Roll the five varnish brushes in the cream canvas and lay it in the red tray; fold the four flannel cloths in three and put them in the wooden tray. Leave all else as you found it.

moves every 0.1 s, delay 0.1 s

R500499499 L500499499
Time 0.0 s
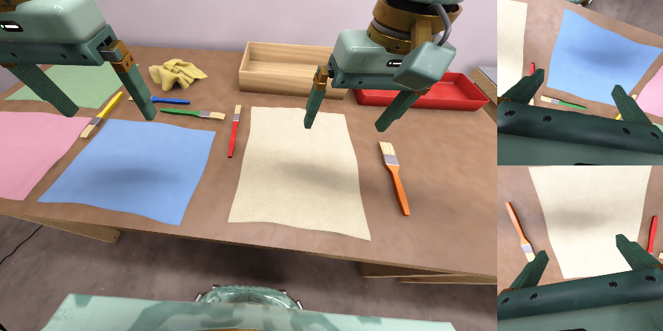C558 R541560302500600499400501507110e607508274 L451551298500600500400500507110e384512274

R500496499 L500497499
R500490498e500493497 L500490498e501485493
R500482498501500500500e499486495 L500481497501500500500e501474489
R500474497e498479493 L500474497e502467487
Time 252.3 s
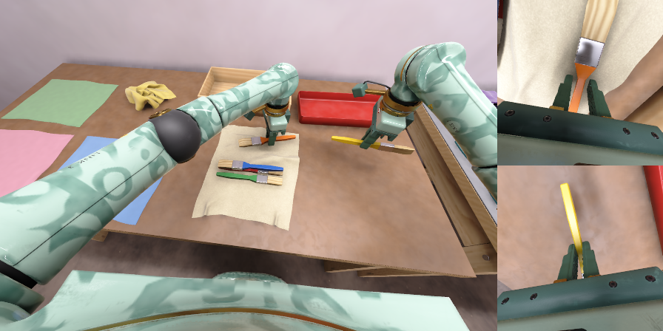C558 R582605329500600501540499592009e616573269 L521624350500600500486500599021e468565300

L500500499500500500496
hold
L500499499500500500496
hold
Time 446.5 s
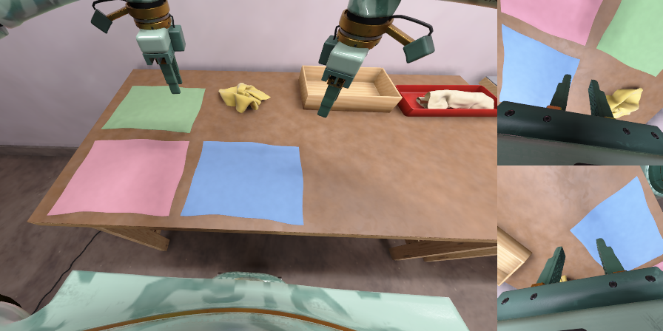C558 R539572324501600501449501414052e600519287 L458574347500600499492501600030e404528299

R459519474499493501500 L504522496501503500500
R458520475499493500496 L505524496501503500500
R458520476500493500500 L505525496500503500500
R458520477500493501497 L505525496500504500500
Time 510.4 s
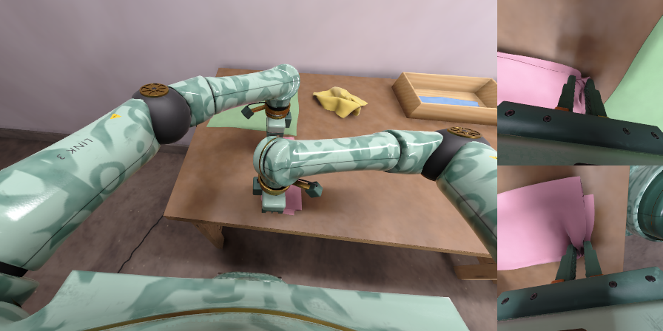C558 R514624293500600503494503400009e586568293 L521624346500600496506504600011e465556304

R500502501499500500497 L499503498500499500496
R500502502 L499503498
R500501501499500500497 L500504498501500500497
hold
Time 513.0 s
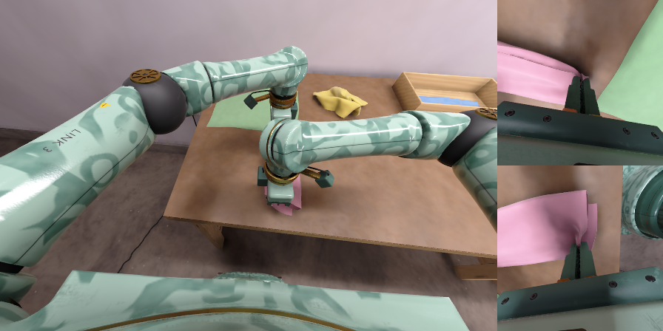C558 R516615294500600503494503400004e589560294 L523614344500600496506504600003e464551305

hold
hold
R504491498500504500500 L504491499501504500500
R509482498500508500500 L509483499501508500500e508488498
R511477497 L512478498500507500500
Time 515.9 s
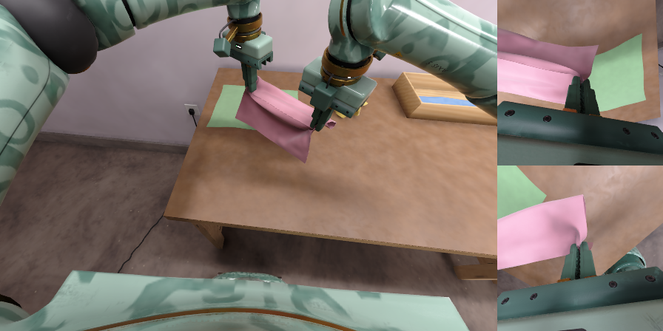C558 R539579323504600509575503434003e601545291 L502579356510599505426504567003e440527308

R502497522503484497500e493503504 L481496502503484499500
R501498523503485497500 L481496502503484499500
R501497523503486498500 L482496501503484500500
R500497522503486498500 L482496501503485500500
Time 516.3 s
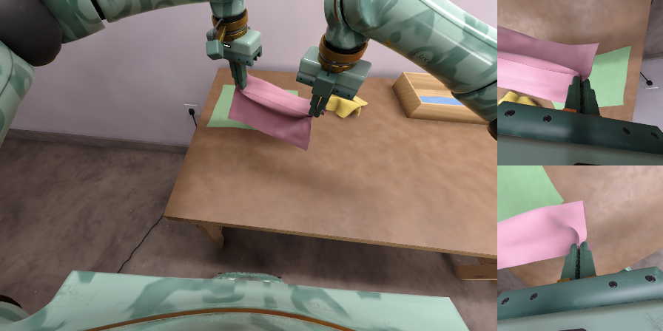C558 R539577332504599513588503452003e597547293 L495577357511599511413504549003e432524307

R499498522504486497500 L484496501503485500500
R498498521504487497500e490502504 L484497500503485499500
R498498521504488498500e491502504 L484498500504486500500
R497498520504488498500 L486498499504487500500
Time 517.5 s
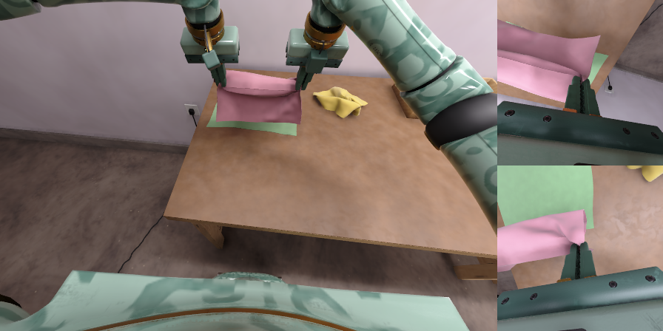C558 R533575353498597525600503495003e584555297 L484576356506596526400504508003e420516302

hold
hold
B500499500
B501495500
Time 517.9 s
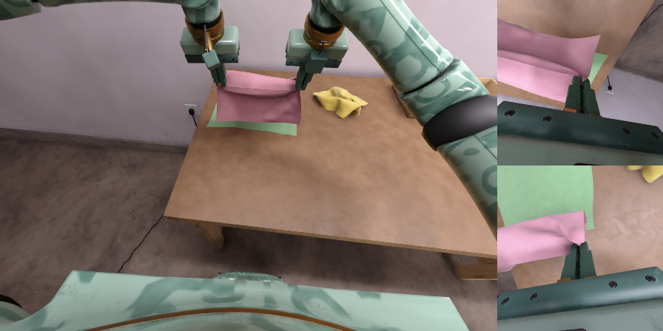C558 R533575353498597526600503495003e584555297 L484575356506597526400504508003e420516302

B502489499
B503482499
B503475499
B504468498
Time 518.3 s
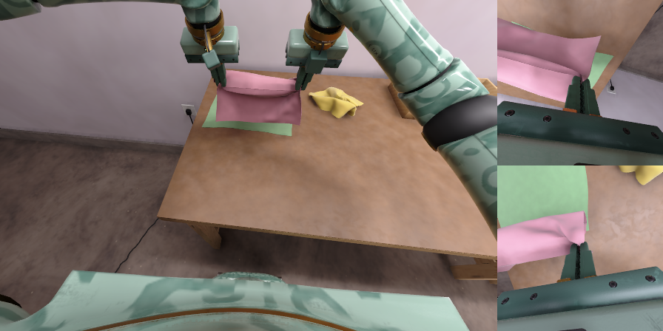C558 R533575353498597525600503495003e584555297 L484575356506597526400504508003e420516302

B505462498
B506456498
B507451497
B508446496
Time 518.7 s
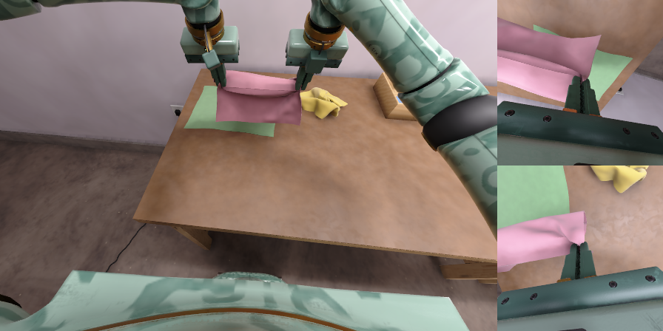C558 R533575353498597526600503495003e581555297 L484575356506597526400504508003e418516302

B508441496
B509437497
B509434497
B510431496
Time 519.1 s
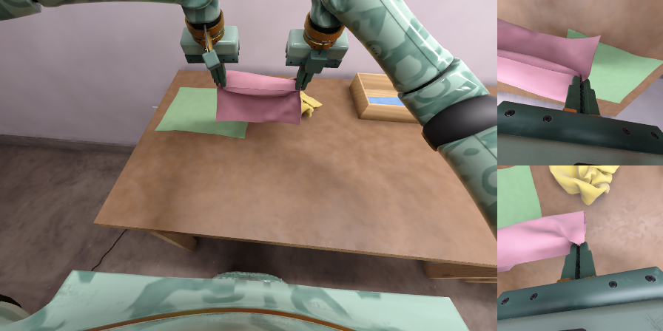C558 R533575353498597526600503495003e584555297 L484575356506597526400504508003e420516302

B510428496
B510426496
B510425495
B510424495
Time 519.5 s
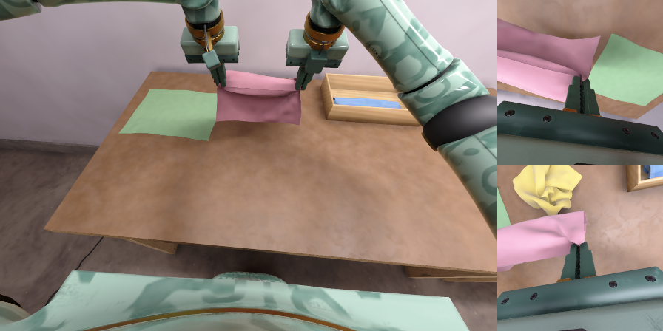C558 R533575353498597526600503495003e584555297 L484575356506597526400504508003e420516302

B511424496
B511425496
B510426496
B510428496
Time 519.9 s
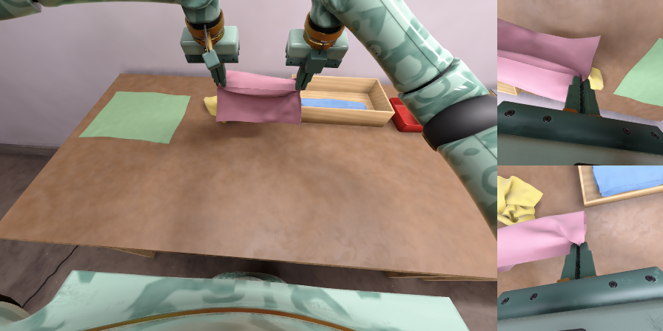C558 R533576353498597525600503495003e584555297 L484575356506597525400504508003e420516302

B510430496
B509434496
B508438496
B508442497
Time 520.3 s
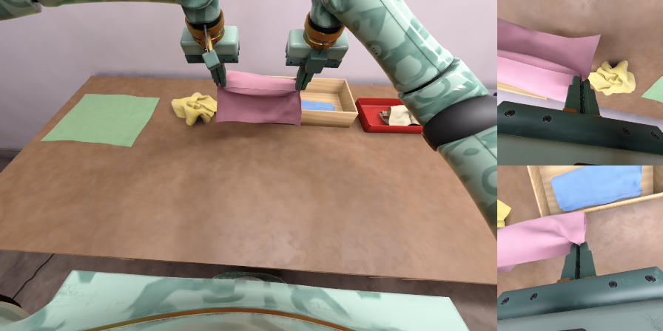C558 R533575353498597525600503495003e584555297 L484575356506597525400504508003e420516302

B508446497
B507451497
B506457497
B505463498
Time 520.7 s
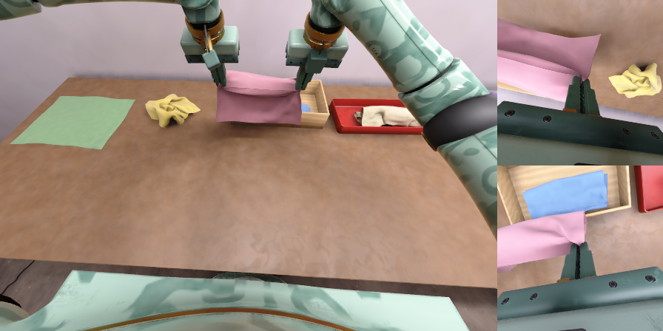C558 R533576353498597525600504495003e583555297 L484575356506597525400504508003e420516302

B504469498
B503475499
B503481499
B502488499
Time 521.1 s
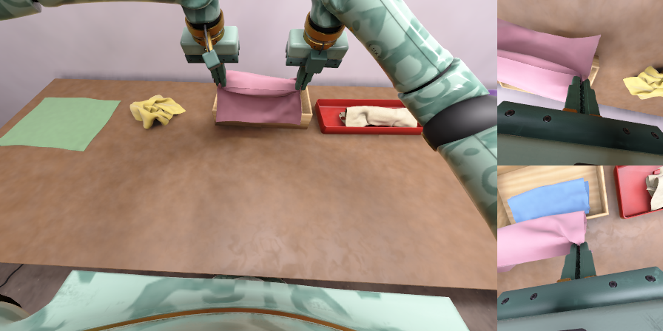C558 R533575353498597526600504495003e583555297 L484575356506597526400504508003e420516303

hold
hold
hold
hold
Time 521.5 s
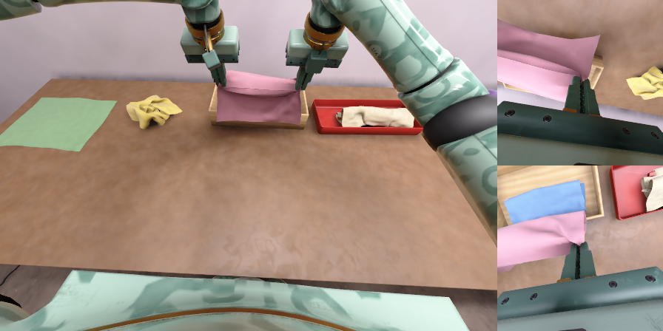C558 R533575353498597526600503495003e584555297 L484575356506596526400504508003e420516303

hold
R500499499500500500500 L500499499500500500500
hold
hold
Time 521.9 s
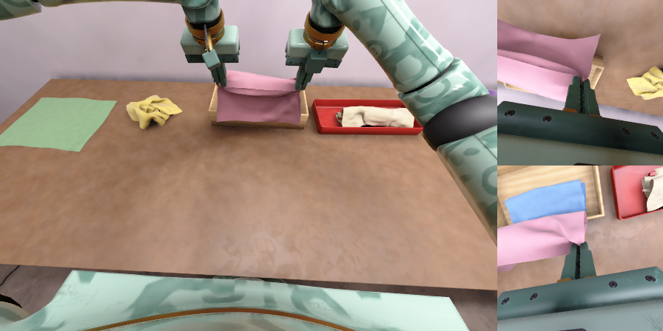C558 R533575353497597525600504496003e584555297 L484575356506596525400504508003e420516302

hold
hold
hold
hold
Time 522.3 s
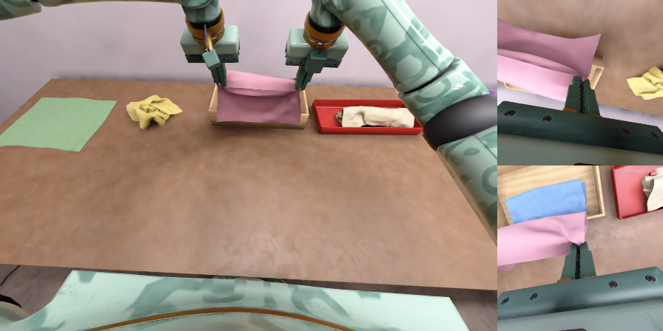C558 R533575353497597525600504496003e584555297 L484575356506597525400504508003e420516302

hold
hold
hold
hold
R503500508503501499500 L499500508503500501500
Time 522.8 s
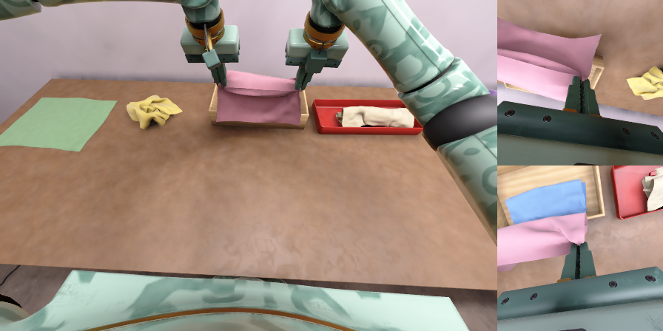C558 R533575353497597525600504496003e584555297 L484575356506596525400504508003e420516302

R504501517506502498500 L500500516505500501500
R504501522508502498500 L501501522507500500500
R505501525508501498500 L500501524508499500500
R505500527509500498500 L500501526509499500500
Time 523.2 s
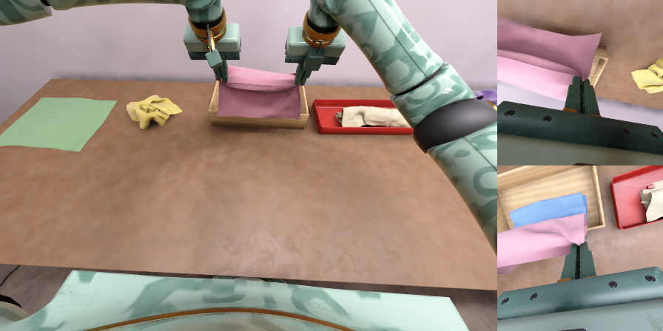C558 R534575360499595533600503494003e581557297 L485575363506594532400504509003e422518303

R506501529509501499500 L501500529509499500500
R505501530509501499500 L500501531509499500500
R505501532509501498500 L500501532508500500500
R505502534509501498500 L499503533509500500500
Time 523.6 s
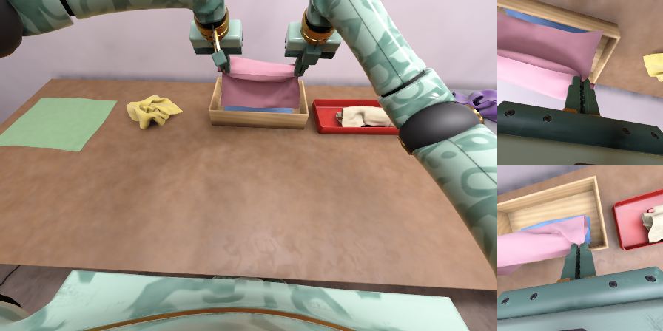C558 R535576374499590544600503495003e575559298 L486575377507590544400504509003e427522306

R506503535509500499500 L500504534509499500500
R506505534509500499500 L500506535508499500500
R506507534509501498500 L500507534508499500500
R505509531507501498500 L498509531507499501500
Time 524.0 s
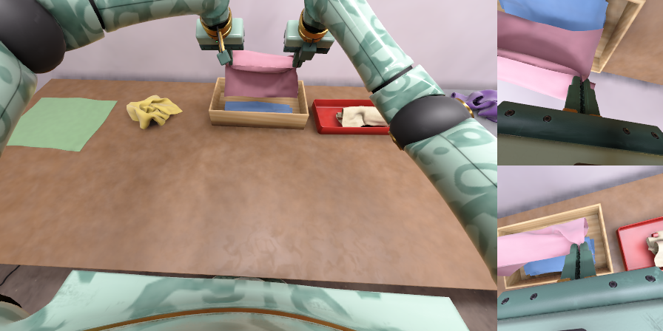C558 R536577386499585553600504496003e572557299 L487577390508585552401504509003e432527307

R504510528505501499500 L498511528505499501500
R505515525504501499500 L498517525
R505520522 L498522522503499500500
R505524516 L498525516
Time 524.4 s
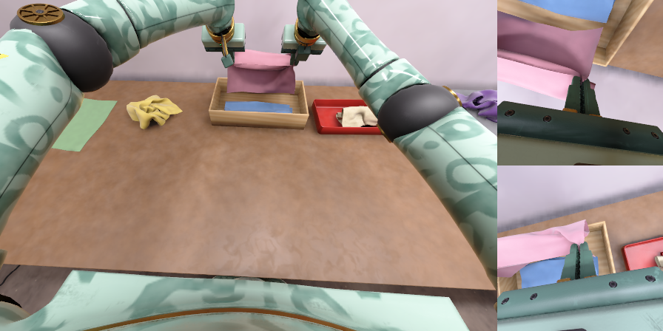C558 R536584399500582558600504495003e563553301 L488584402508582557401504509003e445537309

R504524509 L497524510
R504522504 L497523504
R504520501501500499500 L496520502
R504513500 L496513501
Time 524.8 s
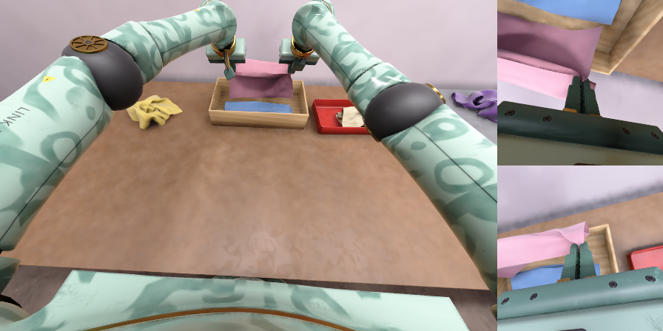C558 R536593402500581559600504496003e559554301 L488593405509581558401504509003e450543308

R504506500 L497505500500499501500
hold
R503500499
hold
hold
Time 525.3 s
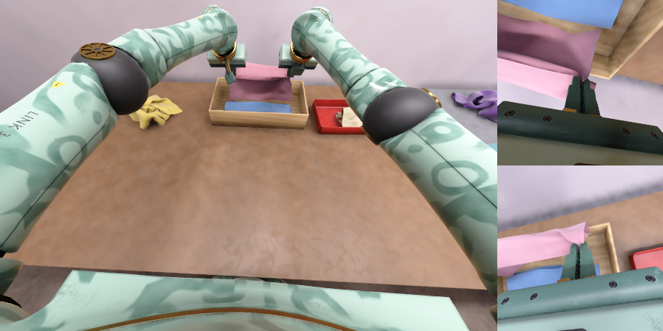C558 R536594402500581559600504496003e559555301 L488594405508581558401504509003e451544308

hold
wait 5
R503505498 L497505499
R502510497 L498509498
R502511496 L498511496
